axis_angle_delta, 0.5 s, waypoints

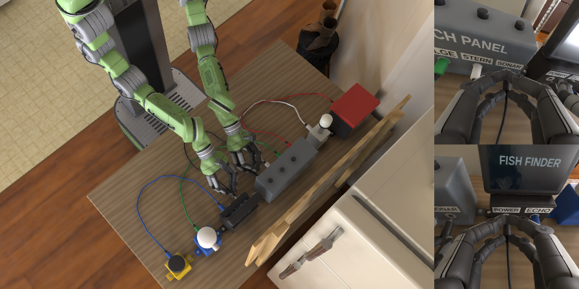R 695 -178 65, 79 -6 -61, -1 -100 8, 0, tips 19 -7 146, 18 6 146, -18 10 147, -18 -9 146. L 694 -67 63, 80 -15 -58, 1 -97 26, 0, tips 18 3 145, 18 -6 146, -18 -8 147, -18 9 147. Base. Camera 982 -473 1469, -29 25 -92, 68 74 -2

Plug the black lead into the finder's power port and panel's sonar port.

right position: 1.4 0.0 0.2; rotation: 0.35 -0.93 0.04 0.1; thumb: 0.0 0.1 -0.1; index: 0.0 -0.3 -0.1; middle: 0.0 -0.6 -0.2; ring: 0.0 0.5 -0.1
left position: 1.4 0.0 0.2; rotation: 0.19 -0.92 -0.36 0.1; thumb: 0.1 -3.0 -2.2; index: 0.0 4.3 -3.6; middle: 0.0 4.6 -3.8; ring: 0.0 -4.6 -3.8
base: 0.0 0.0 0.0
